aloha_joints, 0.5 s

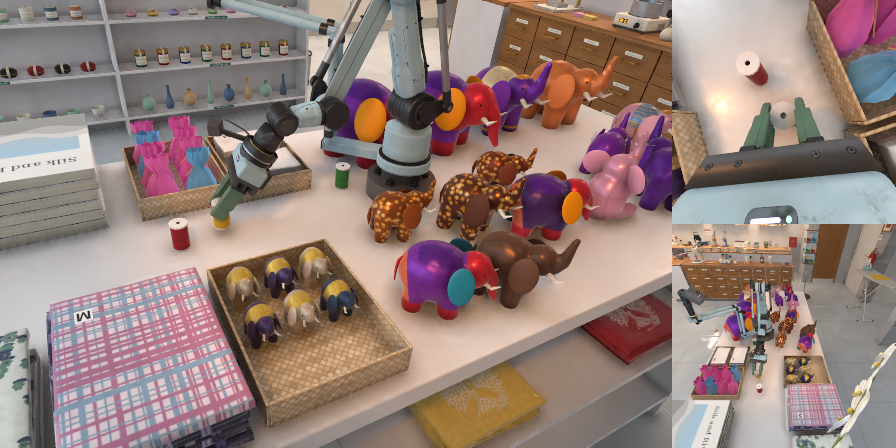R joints 43 18 151 -10 55 -163, 289 -307 56, 32 -49 -81, -84 -55 0, 31. Camera 955 112 565, -79 -21 -58, -30 95 6
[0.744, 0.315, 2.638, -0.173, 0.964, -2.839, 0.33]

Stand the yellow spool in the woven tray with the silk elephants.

[0.743, 0.084, 2.356, -0.174, 0.963, -2.839, 0.26]
